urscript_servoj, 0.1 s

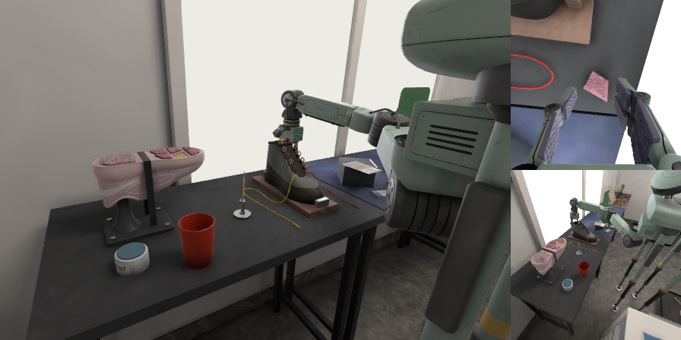R joints 51 98 -84 67 -85 98 -80, 829 -182 43, 0 0 -100, 99 12 0, 54. Torso joints 538. Base. Camera 15 479 383, 80 -50 -34, -52 -85 3
servoj([0.8870, 1.7191, -1.4729, 1.1741, -1.4751, 1.7154, -1.3889])
rq_move(141)
set_torso([0.538])
set_base([0.000, 0.000, 0.0000])

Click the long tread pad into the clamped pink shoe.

servoj([0.8883, 1.7154, -1.4749, 1.1772, -1.4772, 1.7114, -1.3857])
set_base([0.000, 0.000, -0.0001])
